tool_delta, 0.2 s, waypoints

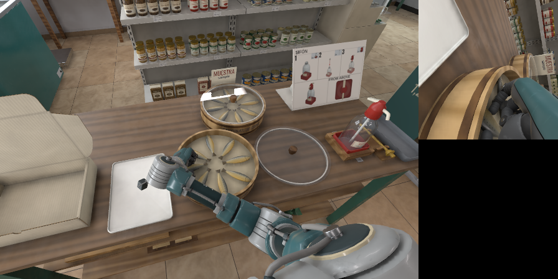R -63 649 412, 51 85 11, -22 1 98, 13, tips 15 28 106, 17 66 109, 6 45 65, -10 42 58, -22 41 53. Base. Camera 1497, 0 76 65, 100 0 0

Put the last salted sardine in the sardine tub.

R492499489500500500503t500497500i500502500m500500501r500500501l500500501 B500500500
